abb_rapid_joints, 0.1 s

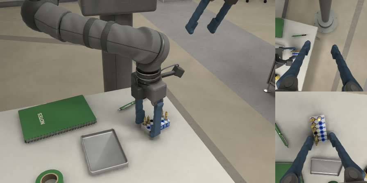R joints 80 13 -87 66 -129 103 -90, 620 -41 27, -2 3 -100, 94 34 0, 54. L joints 103 39 -91 88 -101 126 -161, 486 162 255, -35 -20 -91, -19 97 -14, 68. Camera 1191 -240 552, -79 23 -56, 27 96 2
T_ROB_R: MoveAbsJ [79.7,13.2,-87.3,65.9,-129.5,102.8,-89.6], vmax, fine, tool0;
T_ROB_R: g_MoveTo 54.2;
T_ROB_L: MoveAbsJ [102.9,38.5,-90.8,87.9,-100.5,126.0,-161.2], vmax, fine, tool0;
T_ROB_L: g_MoveTo 68.5;

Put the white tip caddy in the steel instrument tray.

T_ROB_R: MoveAbsJ [75.6,17.1,-80.4,63.7,-122.0,99.1,-95.9], vmax, fine, tool0;
T_ROB_L: MoveAbsJ [98.2,35.5,-90.6,78.1,-95.8,127.7,-161.1], vmax, fine, tool0;
